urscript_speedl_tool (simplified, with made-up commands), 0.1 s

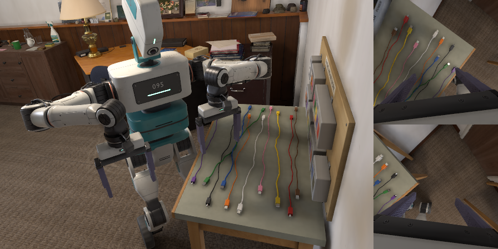R -239 592 645, 0 100 0, -91 0 -40, 128. L 56 591 820, 0 100 0, -91 0 -40, 128. Base. Camera 769, -6 52 85, 99 11 0

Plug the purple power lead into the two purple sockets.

right: speedl(in_tool([0.000, 0.000, 0.000, 0.00, 0.00, 0.00]), a=5)
right: rq_move(0)
left: speedl(in_tool([-0.006, -0.003, 0.001, 0.00, 0.00, 0.00]), a=5)
left: rq_move(0)
set_base([0.000, 0.000, 0.61])
